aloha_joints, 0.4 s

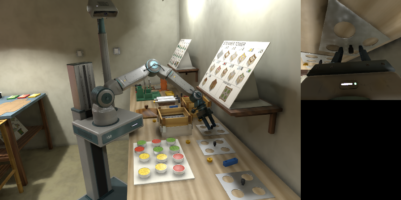R joints -78 67 -35 78 -1 28 73, 513 503 22, 57 -5 -82, 10 99 1, 50. Torso joints 519. Base. Camera 1078 -683 615, -65 70 -29, 74 67 -6
[-1.364, 1.161, -0.615, 1.358, -0.024, 0.485, 1.277, 0.45, 0.519, 0.000, 0.000, 0.000]

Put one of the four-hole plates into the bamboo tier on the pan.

[-1.365, 1.161, -0.615, 1.357, -0.024, 0.487, 1.277, 0.00, 0.519, 0.000, 0.000, 0.000]
